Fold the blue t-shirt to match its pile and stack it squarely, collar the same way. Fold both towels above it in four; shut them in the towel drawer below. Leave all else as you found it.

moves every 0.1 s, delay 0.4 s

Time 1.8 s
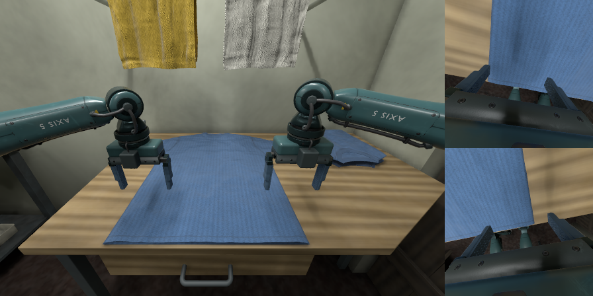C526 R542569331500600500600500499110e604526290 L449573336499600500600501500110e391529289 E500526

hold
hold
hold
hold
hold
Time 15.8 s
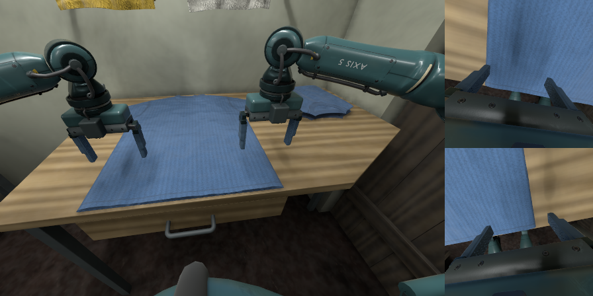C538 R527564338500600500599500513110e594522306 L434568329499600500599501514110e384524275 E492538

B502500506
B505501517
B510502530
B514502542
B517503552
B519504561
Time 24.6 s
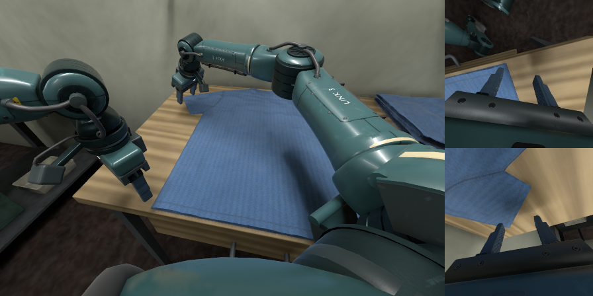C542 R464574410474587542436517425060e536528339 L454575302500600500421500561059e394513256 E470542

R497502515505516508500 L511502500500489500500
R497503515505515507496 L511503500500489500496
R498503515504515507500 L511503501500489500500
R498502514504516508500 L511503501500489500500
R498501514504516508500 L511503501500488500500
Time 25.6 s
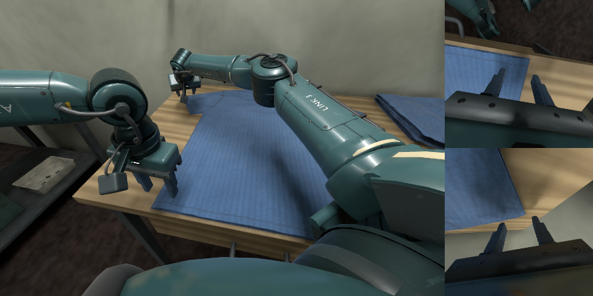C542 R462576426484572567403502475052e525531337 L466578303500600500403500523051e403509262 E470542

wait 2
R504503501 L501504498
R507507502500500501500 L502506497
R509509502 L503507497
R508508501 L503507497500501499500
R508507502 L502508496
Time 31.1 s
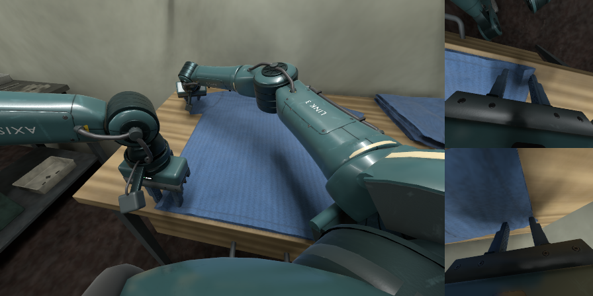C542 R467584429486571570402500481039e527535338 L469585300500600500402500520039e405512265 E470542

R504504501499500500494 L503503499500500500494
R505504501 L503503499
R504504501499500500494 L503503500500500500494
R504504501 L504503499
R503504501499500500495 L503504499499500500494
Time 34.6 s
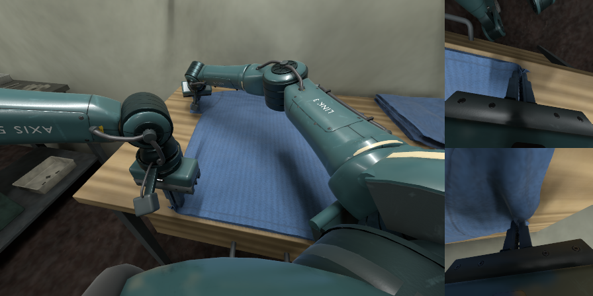C542 R472584429486571569402499481004e532534339 L474585299500600500402500519004e408511267 E470542

R521477496498501502500 L507489499500500502500
R523477496498501502500 L508489498501500502500
R525477496498501502500 L508489498501500502500
R526477496499502502500 L508489498500500502500
R527478495498502503500 L509490498500500502500
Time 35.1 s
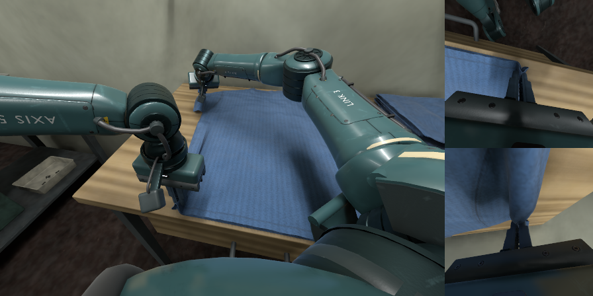C542 R480574428486571569402497483004e543528340 L476581299498600500402498519004e411509267 E470542

R529480495498501503500 L510491498500500502500
R530482495498501502500 L510491498500500502500
R530485495498502502500 L510492498500500503500
R530487494498502503500 L510494498501500503500
R532490494498502503500 L510495498501500503500
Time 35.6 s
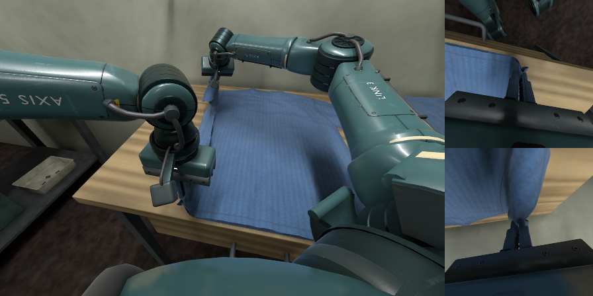C542 R493562425484573567401492485004e557523338 L480575298494600501402494519004e416505268 E470542

R533494494498502503500 L510496498
R532498495498502503500 L510499498500500502500
R532501495498502503500e525502489 L511501498500501503500
R532505495498502503500 L511502497501500503500
R531509494498501503500 L510503497501500502500
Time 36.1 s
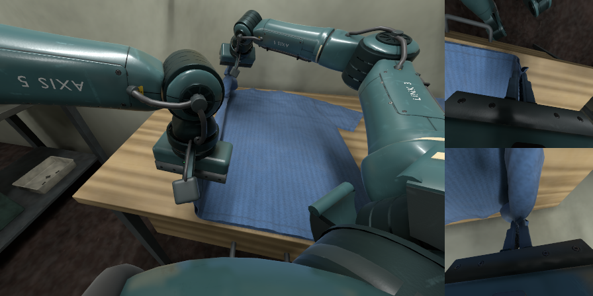C542 R510555422483574565402487489004e572522334 L486571297489599502402489519004e423502269 E470542

R530512494498501502500 L510505498500500502500
R530515495498502502500 L510506498500500503500
R529517495498502503500 L510507498
R528519495498501503500 L509508498501500502500
R526520495498501502500 L508509498501500502500
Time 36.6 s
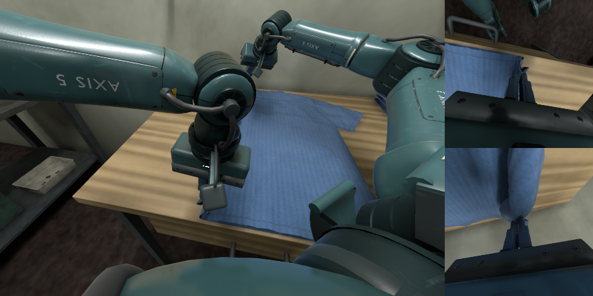C542 R526556419481575563402481492004e585524328 L491572295485599503403485519004e430501271 E470542

R525521496498502502500 L508509498500500502500
R524521496498502502500 L508508498500500502500
R522522496499501502500 L508509498500500502500
R520520496499501502500 L507509499
R519520497499501502500 L506509499500500501500
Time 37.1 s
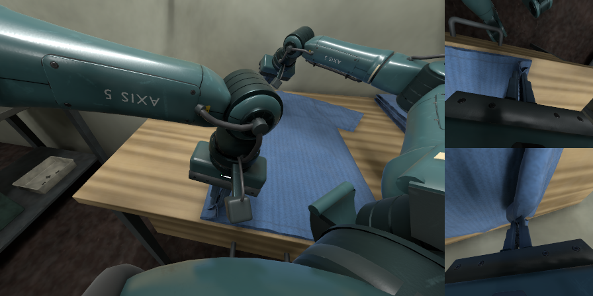C542 R542565416479577561403477495004e596530322 L496575294481598504404480519004e437501273 E470542

R517519497499501502500 L505508499500500501500
R514518497 L505507498500500502500
R508510498499501501500 L503504499
R503504500
hold
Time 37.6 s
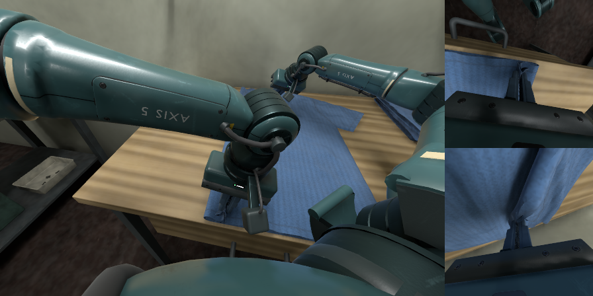C542 R553576414478577560404473498004e602535316 L500580294478597504404478519004e443503274 E470542

hold
hold
hold
R501499500500500500510 L500501500500500500507
R502500500500500500518 L501501500500500500518
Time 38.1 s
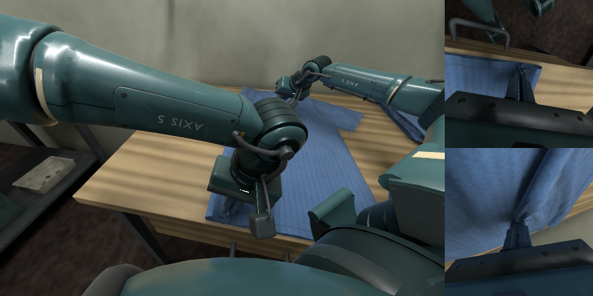C542 R557581413477578559404472500004e604536315 L501582293476597504405476519004e445504275 E470542

R503500500
R503500499500500500529 L501500500500500500520
R502500499
R502499499500500500533 L501498500500500499511
R502493497 L501493500500500496500
R502486495500500500524 L500486500500500493508
R502482494 L500483499499500492500
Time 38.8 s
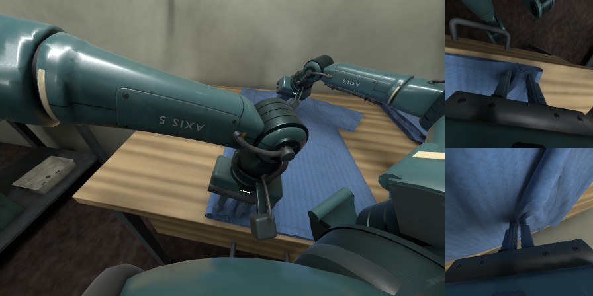C542 R558581413477578559404472499013e604536314 L502582293476597504405476519033e445504275 E470542

R504482492 L499482500499500492500
R510482482497502496500 L493483502499500493500
R515483470493505493500 L485483503499500494500
R517483465491506492500 L480483504499500495500
R518484464490506491500 L480482504499500495500
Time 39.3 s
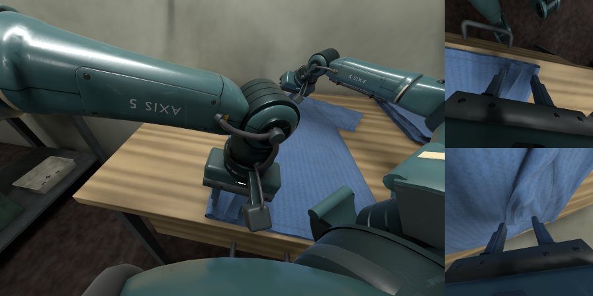C542 R559575411477578559404472499050e606536312 L502576293486599503403485519050e440503274 E470542

R519483464490506491500 L480482504498500495500
R518484466491505491500 L481484504499500495500
R512490478494503494500 L488490502499500497500
hold
R500501499499501500500
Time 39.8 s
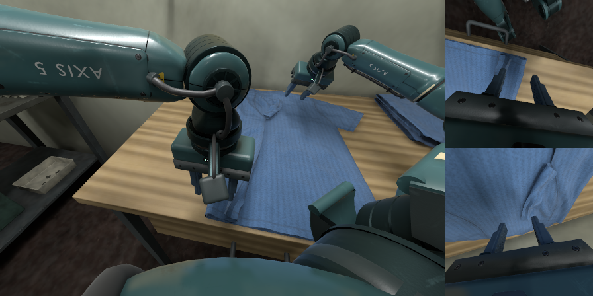C542 R567566395492587549402485510050e610537307 L494567295497600502402496519050e426502270 E470542

hold
hold
R486501489498495499500 L483501508503496501500
R471503478497490498500 L465503516506493502500
R464503472497488497500 L456503519507491502500
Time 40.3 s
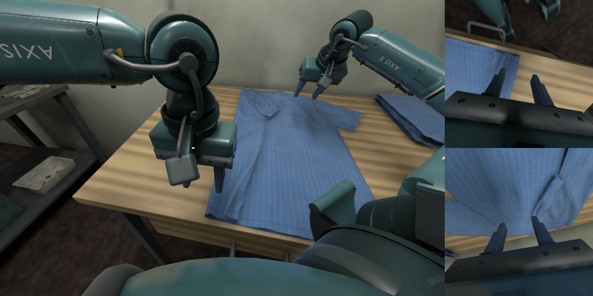C542 R571562387500590544402492516050e611537305 L490563295500600500402500520050e420502268 E470542

R465504472497488497497 L458503519506491502500
R465504472497488497500 L458503520506491503500
R465504472497488497500 L458504520507492503497
R465503472496488497500 L458504519507492503500
R465503473496488498500 L458503519507491503500e482500485
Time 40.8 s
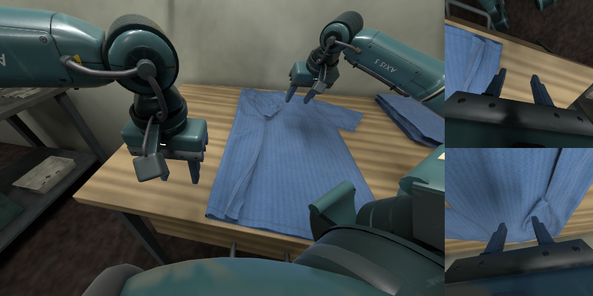C542 R560563378497592540400496503050e611537306 L476564302498600508401497510050e412502264 E470542

R465504473496488498500e490490511 L457503519506491503500e483500485
R466504472496488497500e490488512 L457502519506491503500
R466503472497488497500 L458503519507492503500
R466504472497488497500 L458503519507492503500
R465504472497488498500 L458503519507491502500
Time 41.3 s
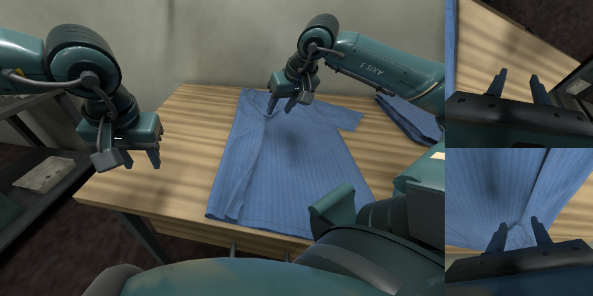C542 R541565364494594534402500481047e607535310 L454566312491598519401492493047e401503257 E470542

R465503472496488498497 L458503519507491502500
R466504473496488497500 L457503518507491503500
R466503473497488497500e473483518 L457503518506492503497
R466503472497488498500 L458502519506492503500
R466503472496488498500 L458502519507491503500
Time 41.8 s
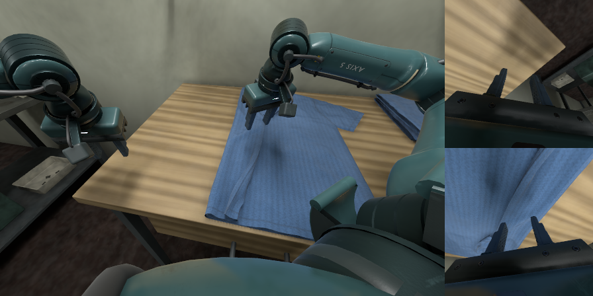C542 R522567349492596527409504460047e599529318 L432567322483594528403490476047e393505250 E470542

R466504472496488497500 L458502518507491502500e495505496
R466503473497488497500 L457503518507491502500
R466503472497488498500 L457502518507492503500
R466504473496488498497 L458503518507492503500
R466504473496488497500e457490510 L458502518507491503500
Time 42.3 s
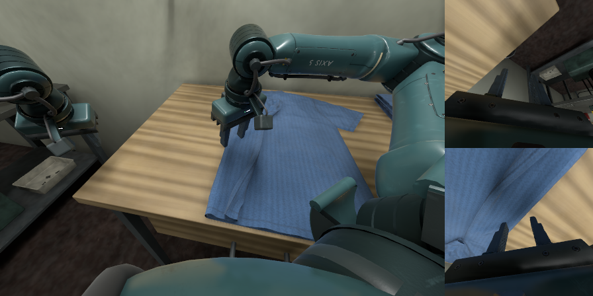C542 R504569335492598519420505440044e585521328 L409569332474590536409489460044e388509247 E470542

R466503473497488497500e456489507 L458503518506491503497
R466503472497488498500 L458502518506492503500
R466503472496488498500 L458502518507492502500
R466503473496488497500 L457502517507491502500
R467503473497488497500 L457503517507491503500
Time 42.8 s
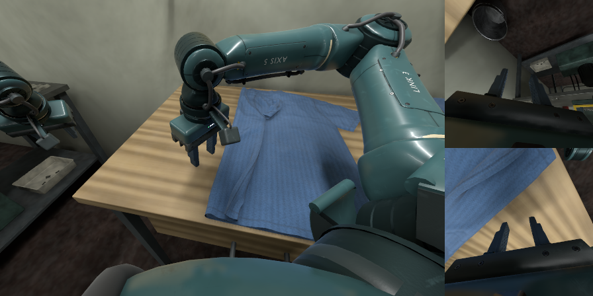C542 R486570320494599511435505424041e563516335 L387570342464584541417491445044e386513247 E470542

R467503473497488498500 L458503518507491503500
R466503473497488498500 L458502518507492503500
R466503473497489498500 L458502517507492503500
R469503474497489498500 L461502516506492503500
R481502483498493499500 L476501510504495502500
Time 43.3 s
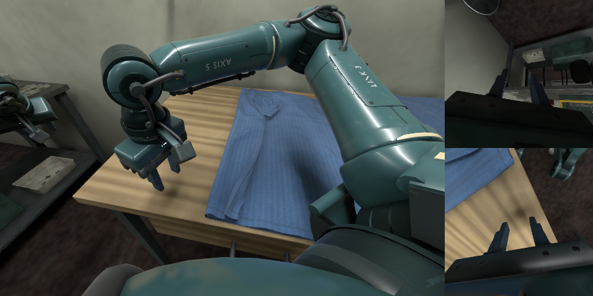C542 R468572306497600505454503411041e539513336 L364571351454577544427495432041e387519251 E470542

R493501494 L492500504502498501500
hold
hold
hold
hold
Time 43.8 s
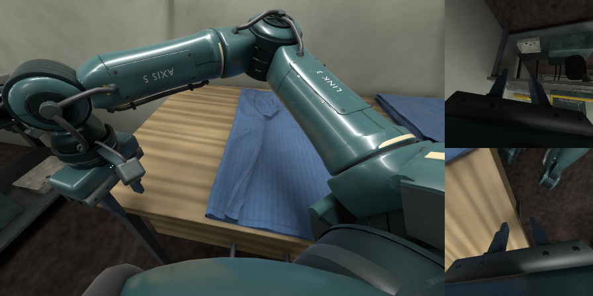C542 R454573294501600500469500405041e518515331 L347572358446571545436500424041e393528260 E470542

B500500498
B500500493
B500499486
B500498478
B500498471
B500498463
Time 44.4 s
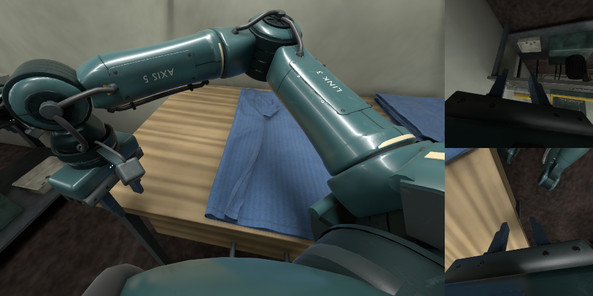C542 R454573295500600500469500405041e518515331 L347572358445570546436500423041e393528260 E470542

B500498456
B499497450
B499497444
B500496439
B500496433
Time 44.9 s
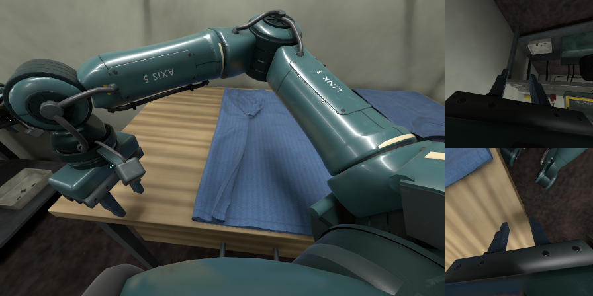C542 R454573295500600500469500405041e517515332 L347572358446570546436500423041e392528258 E470542

B500496428
B499496424
B500496421
B500495418
B500495416
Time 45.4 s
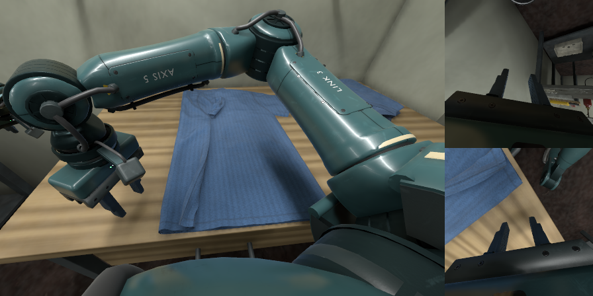C542 R454573295500600500469500405041e515515332 L347572358446570545436500423041e392528257 E470542

B499495415
B499495414
B499495413
B500495414
B500495415
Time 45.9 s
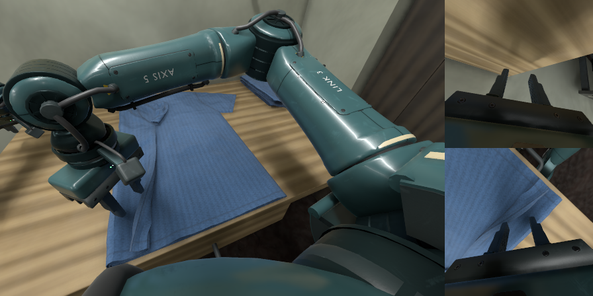C542 R454573295500600500469500405041e515515332 L347572358445570545436500423041e392528256 E470542

B500495417
B499495420
B499496423
B499496427
B500496431
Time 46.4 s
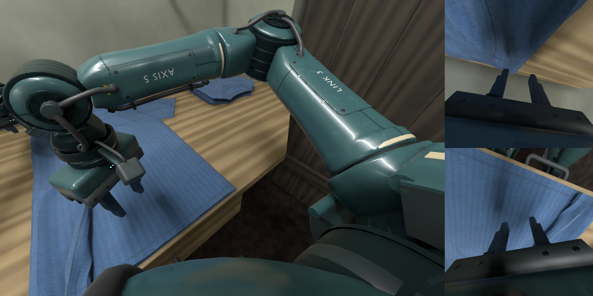C542 R454573295500600500469500405041e515515332 L347572358445570545436500423041e392528256 E470542

B500496436
B500497442
B500497448
B500497454
B500498461
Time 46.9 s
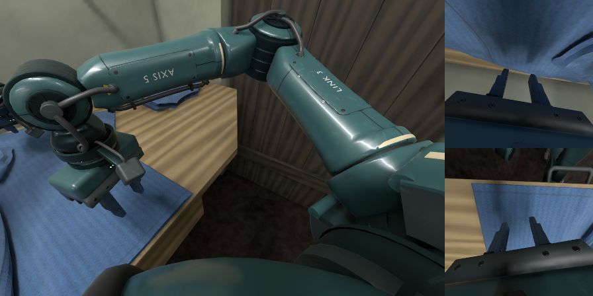C542 R454573295500600500469500405041e516515332 L347572358445570545436500423041e392528257 E470542

B500498468
L499500500 B500499476
B500499483
B500500490
hold
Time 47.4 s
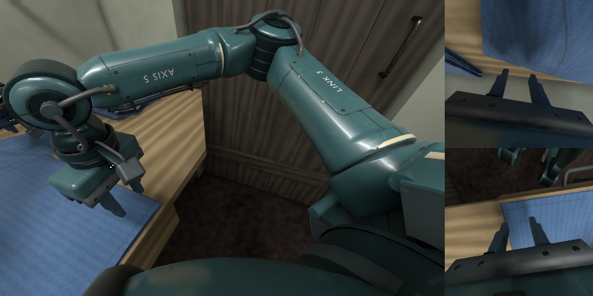C542 R454573295500600500469500405041e517515331 L347572358445570545436500423041e392528259 E470542

hold
hold
hold
hold
E506500
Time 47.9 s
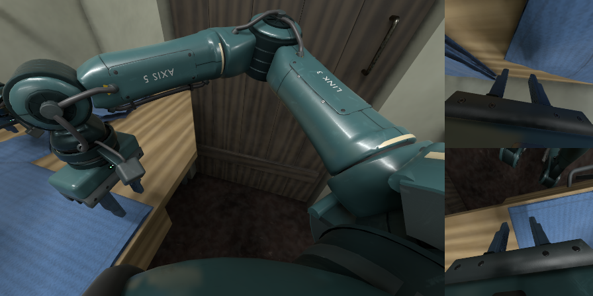C542 R454573295500600500469500405041e518515331 L347572358445570546436500423041e393528260 E470542

E526500
E557500
E592500
E620500
E639500
E643500
E634500
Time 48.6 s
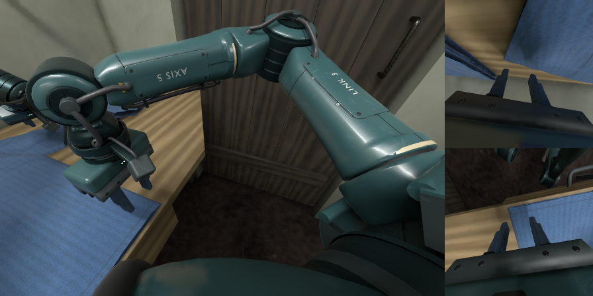C542 R460573298500600500461500408041e527515329 L359572371450570550429500429041e396528269 E475542

E612500
E579500
hold
hold
hold
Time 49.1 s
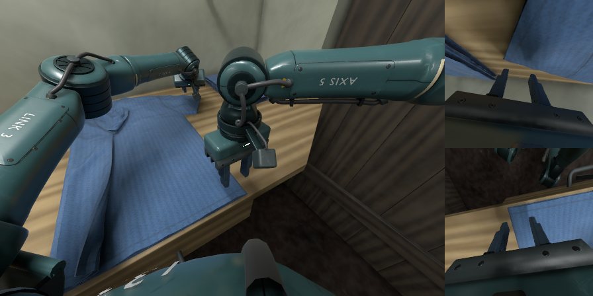C542 R512573308500600500412500453041e584515289 L480572428493570571401500490041e444528325 E514542

hold
hold
hold
hold
R502507502500500501500 L502507499
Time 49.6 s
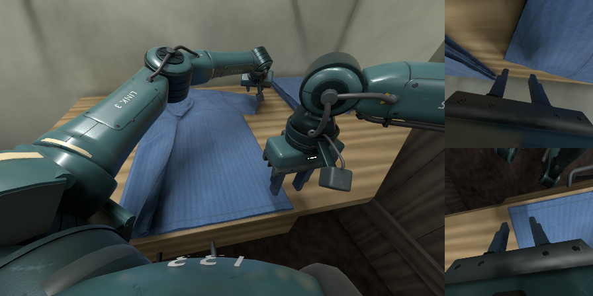C542 R533573301500600500402500479041e597515264 L534572426512570570401500517041e472528337 E530542

R504513503500501503500 L503513498500501500500
R506517504499501504500 L504517497
R505516503499501504500 L503515498499501500500
R503512502 L503512498
R501507501 L501508499
R500505500 L500505500
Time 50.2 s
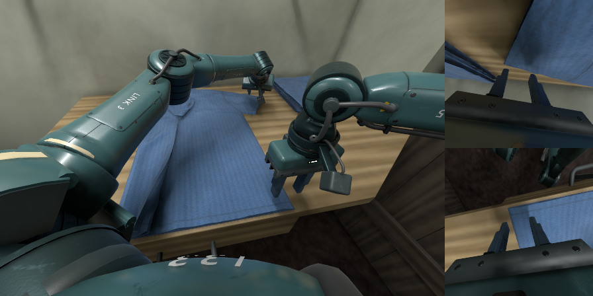C542 R534577302497600500402497480041e598517263 L535575425513570570402500518041e473529337 E530542

R500505500 L500505500
R500505500 L500506500
R500505500 L500505500
L500503500
L500502500500500500497
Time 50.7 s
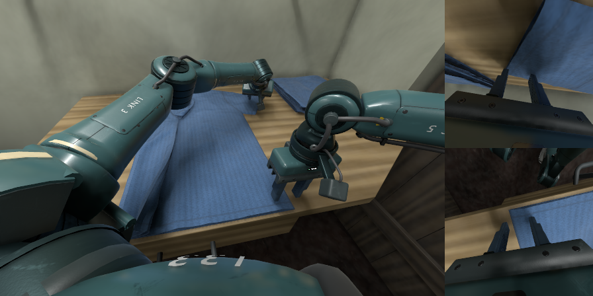C542 R535582303495600499402495481041e600521263 L536580425513571569402500519041e474532337 E530542

L500501500500500500496
hold
L500501500500500500503
hold
hold
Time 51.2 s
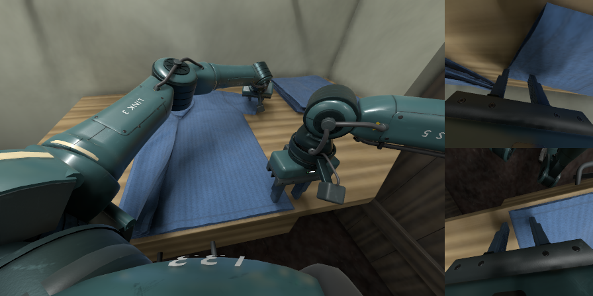C542 R535584303495600499402495481041e600522263 L536582425513571569402500519037e474533337 E530542

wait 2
R500502500 L500502500
R500503500 L500503500
R500504500
R500504500 L500504500
R500504500
R500503501
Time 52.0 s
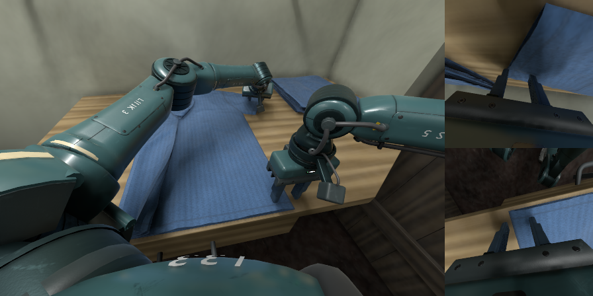C542 R535584303495600499402495481041e600522263 L536582425513571569402500519040e474533337 E530542

R500503501 L500505500
R500504501
hold
hold
R500503501
hold
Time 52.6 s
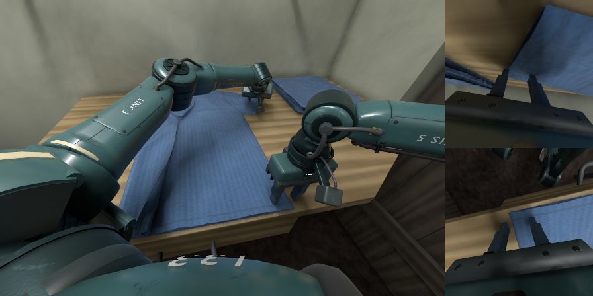C542 R535585303495600499402495481041e600523264 L536582425514570570402500519039e474533337 E530542

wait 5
R499503501500500500494 L499505500499500501495
R498503500 L498506500
R498503500500500500494 L497505501499500500494
R498503500 L496505501
R498503500500500500494 L496505501499500501495
R497503500 L496505501
R498503500500500500496 L496505501500500501495
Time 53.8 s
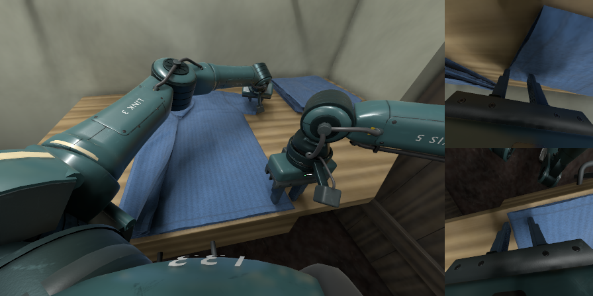C542 R534585303495600499402495481031e600523264 L536582425514570570402500519031e473533337 E530542

R497503500 L496505501
R498504500499500499495 L496505501499500501495
R498503500 L496505502
R498503500500500500495 L495505502499500501495
R497504499500500500500
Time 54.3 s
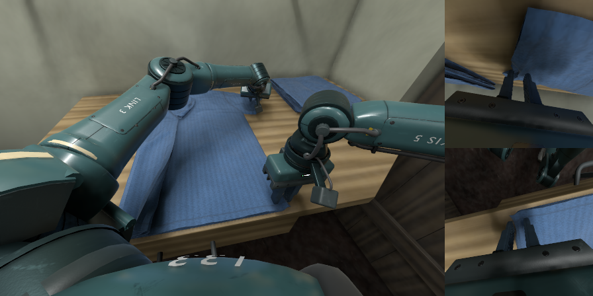C542 R533585303494600500402494481020e600523264 L535582425514570570402501519020e472533338 E530542

R498504499500500500495 L496505501499500501495
R498503499499500500495 L495505501499499500495
R498504500 L496505501
hold
R499503500
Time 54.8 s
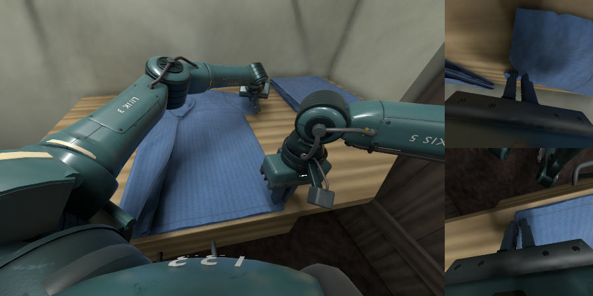C542 R532585302495600499402495481008e599523265 L534582425514570570402500520006e470532338 E530542

R500503500500500499490
hold
hold
R498500499 L493497500
R496496499500500499500 L487489499499500500500
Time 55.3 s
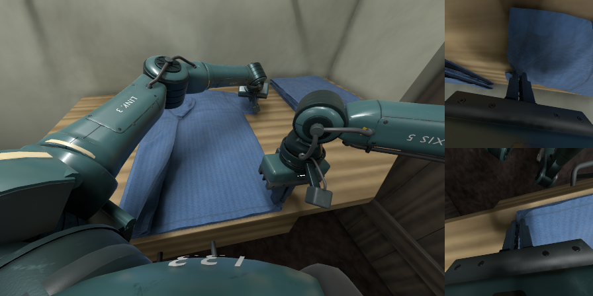C542 R531585302494600499402494481004e598523266 L533582426514570570402501519004e469532338 E530542

R494492499500500498500 L483482498499499499500
R493490498500500498500 L483478497499499498500
R493490498500500498500 L481478497499499498500
R493489499501500497500 L479478497498499498500
R492489499501500497500 L478477496498499498500
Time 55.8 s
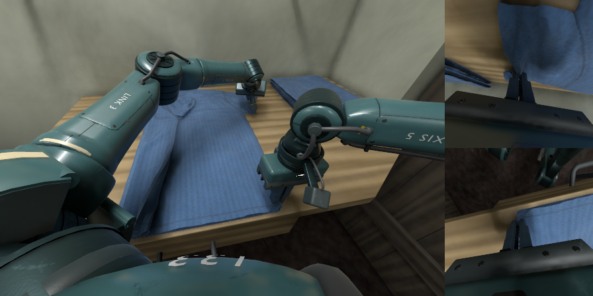C542 R530584302496600499402496481004e597522266 L529579425514571569402501519004e466530338 E530542

R491489498500500497500 L476477496498499498500
R491490498500500497500 L475478495498499497500
R490490498501500497500 L474479495498499497500
R490490498501500497500 L472480495499499498500
R489491497501500496500 L471482495499498498500
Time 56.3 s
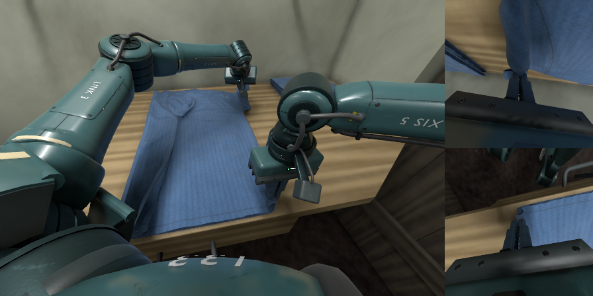C542 R526578301500600500402500481004e593518268 L518567423515572568402505517004e453523339 E530542

R489493497500500496500 L470484495498498497500
R489494497500500496500 L470487495498499497500
R489496498501500497500 L469490495498499497500
R489497498501500497500 L469494494498498497500
R489498498501500496500 L469497494498498497500e473500490
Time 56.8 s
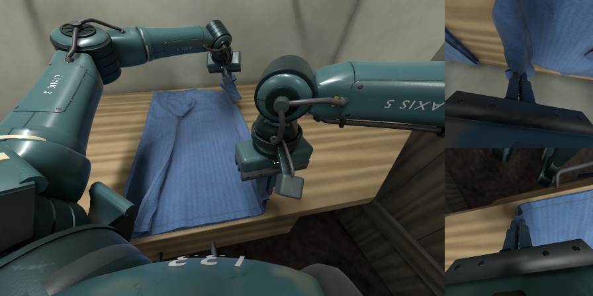C542 R520573300506600501402506481004e586513270 L504557420517573566402510514004e438519336 E530542

R488500497501500496500 L469501494498499497500
R489502497501500496500 L469504495498499497500
R489504498500500497500 L469507495497498497500
R489505498500500497500 L470510495498498497500
R489506497501500497500 L470513494498499497500
